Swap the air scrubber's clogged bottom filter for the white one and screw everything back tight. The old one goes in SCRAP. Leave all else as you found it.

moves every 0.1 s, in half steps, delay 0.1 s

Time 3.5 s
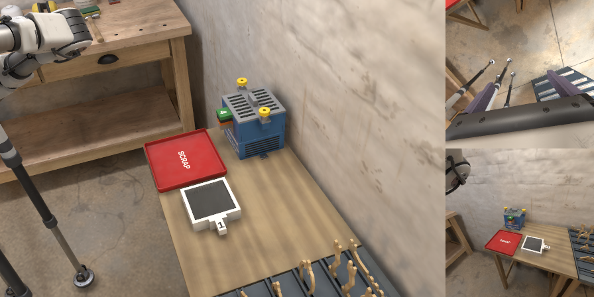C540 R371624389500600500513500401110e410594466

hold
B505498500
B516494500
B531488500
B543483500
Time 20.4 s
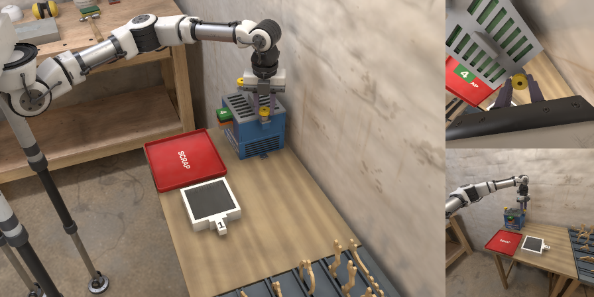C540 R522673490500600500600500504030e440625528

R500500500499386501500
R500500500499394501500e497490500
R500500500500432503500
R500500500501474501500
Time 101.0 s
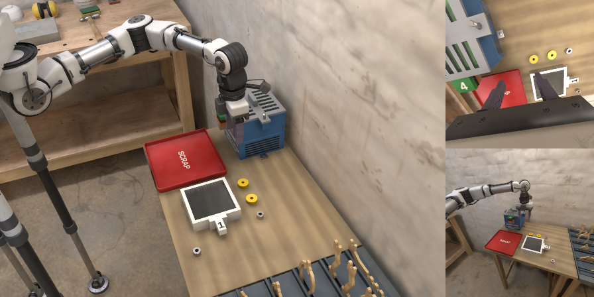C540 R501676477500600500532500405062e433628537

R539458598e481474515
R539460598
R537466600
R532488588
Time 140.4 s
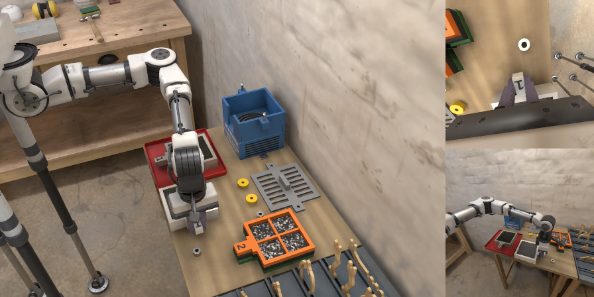C540 R473711420500600500406500467019e451641508

R503426509e497456508
R505408520500502500500e493450515
R509406541500520500500e484452535
R514416564501540501500
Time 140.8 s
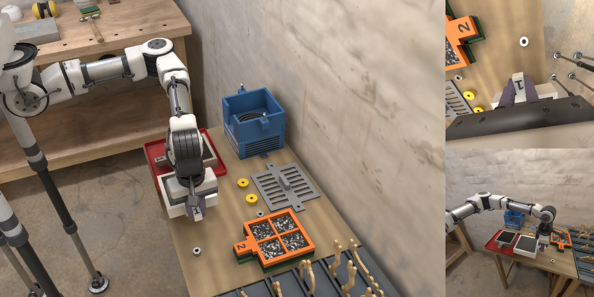C540 R473695423500600500405500469019e449631512

R518426580503552503500
R519436587504556502500
R521440591504556502500e465472556
R522442592504556502500
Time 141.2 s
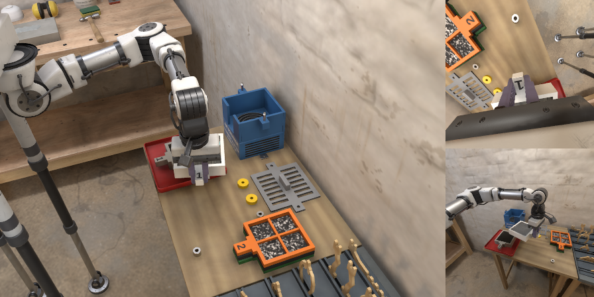C540 R478679442499600502401499512019e442626525

R523444594504558502500
R522450595504558502500
R523460600504558499500e459490550
R525470604504558499500e452472548
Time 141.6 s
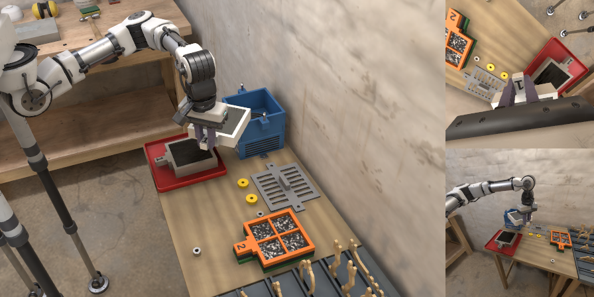C540 R482669460500600504412498547019e434624536

R524482607504558499500e448468547
R524490607504558499500e451484544
R527496607504558499500e455506543
R526502605504556499500e458516540
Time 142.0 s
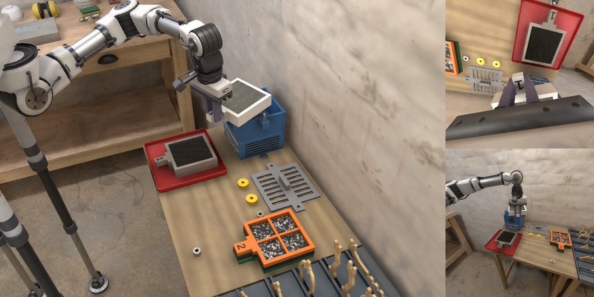C540 R488665485503600506443497582019e423621546

R523514600503546497500e464522535
R522522587503536497500e465518530
R513534554501520499500
R505538523
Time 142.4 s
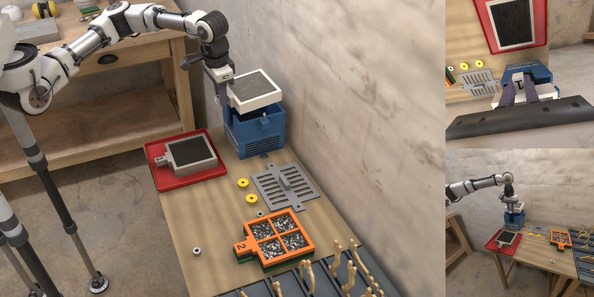C540 R492669502505600506466496594019e416625552

R501528504
R500514500
hold
R500502500
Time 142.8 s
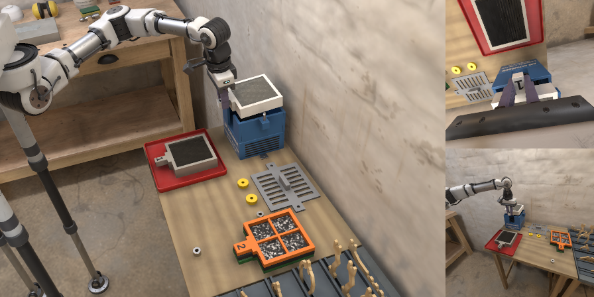C540 R493674503505600506467496594019e416627552

hold
hold
hold
R500500497
R502506496501500499500
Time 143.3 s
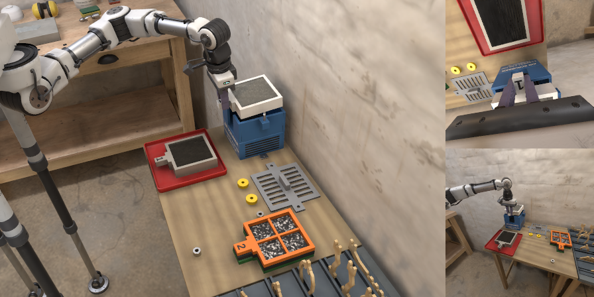C540 R493674503505600506467496594019e416628552

R502510496
R500508497
R499504499
R499502499
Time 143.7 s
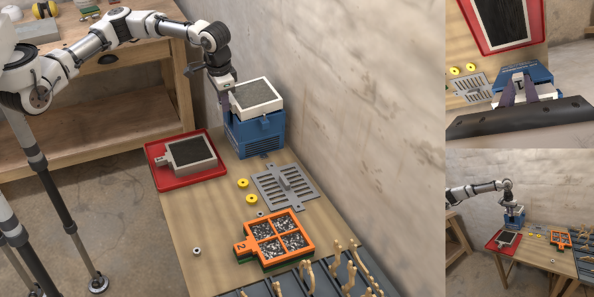C540 R493676503505600507467496594019e417628552

R497502497
R497504497497500500500
R499506499494500500500
R500506500493500501500
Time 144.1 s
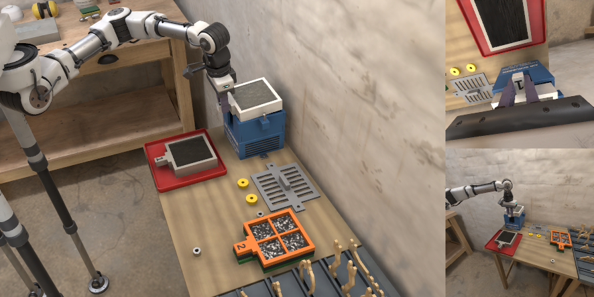C540 R492677503505600505467497594019e416630553

R500506500493502504500
R501506501494502506500
R501508499497500506500
R501508499498500504500
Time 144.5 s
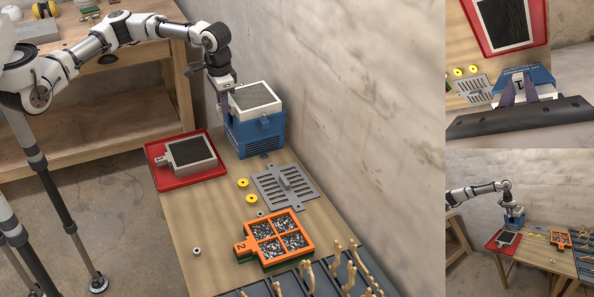C540 R492678503502600501467500594019e416631553

R501508499
R501506499
hold
hold
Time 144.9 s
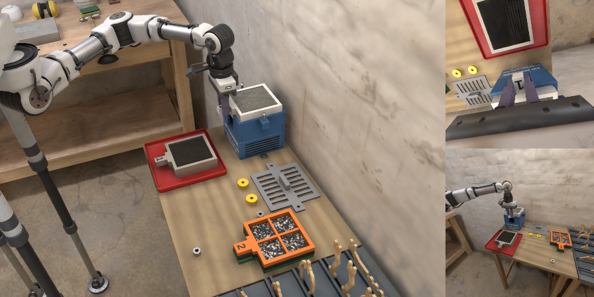C540 R492680503501600501467500594019e417632552

R500502497
R500514497
R500530497e497510503
R501542499e497514503
R501546499
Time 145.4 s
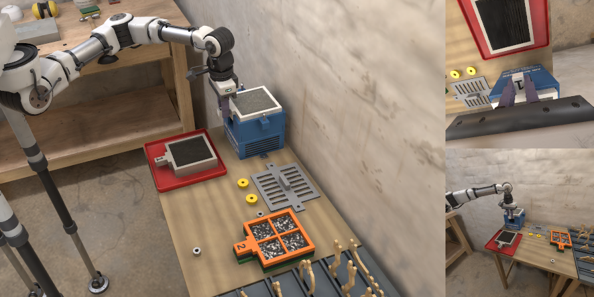C540 R492685503500600501467500594019e417634553

R500546497
R500542497
R501530499
R501518499
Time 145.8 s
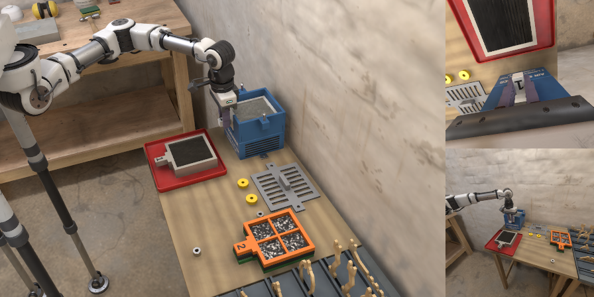C540 R492693503500600501467500594019e417639553

R501508499
hold
hold
R500502497500500500514
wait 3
